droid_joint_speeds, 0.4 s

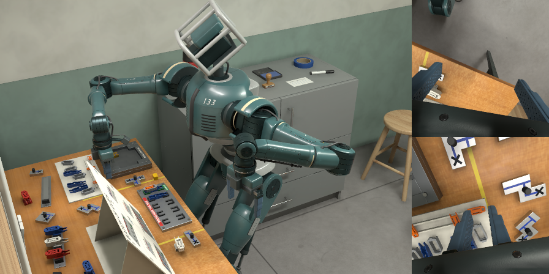R joints 86 43 -90 107 -93 89 -100, 437 -165 883, -1 0 -100, 27 96 0, 24. L joints 102 102 -84 135 -79 105 -146, 255 390 977, 0 0 -100, 0 100 0, 110. Torso joints 339. Base. Camera 1107 1306 1942, -53 -68 -50, -78 62 -2

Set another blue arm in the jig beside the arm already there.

[-0.05, 0.17, 0.02, -0.66, -0.02, -0.06, -0.75, 0.78, 0.00, 0.00, 0.00, 0.00, 0.00, 0.00, 0.00, 0.00, 0.000, 0.000, 0.000, 0.000]
